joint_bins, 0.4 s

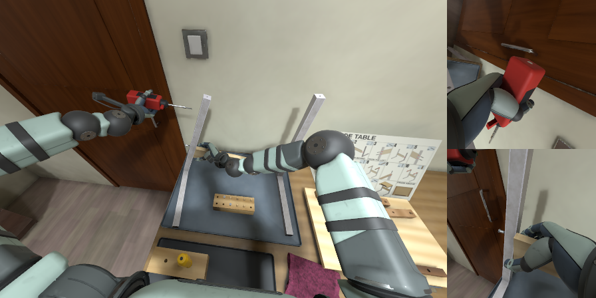R joints 106 -1 35 91 -23 33 7, 548 163 197, 4 88 -47, 99 3 15, 50, tips 13 8 105, 17 71 105, 3 71 106, -11 71 102. L joints 148 61 32 113 17 27 103, 626 321 423, 91 -26 34, -40 -24 88, 9, tips 18 -27 101, 18 -51 104, 4 -45 101, -9 -53 101. Torso joints 707. Base. Head 6 48. Camera 134 11 699, 67 6 -74, 10 -100 0

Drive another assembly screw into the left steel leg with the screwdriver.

128 128 128 128 129 128 128 157 128 128 128 128 128 128 128 128 128 128 128 128 120 91 146 132 150 144 174 0 128 128 128 128 128 128 128 128 128 128 128 128 128 128 128 128 128 128
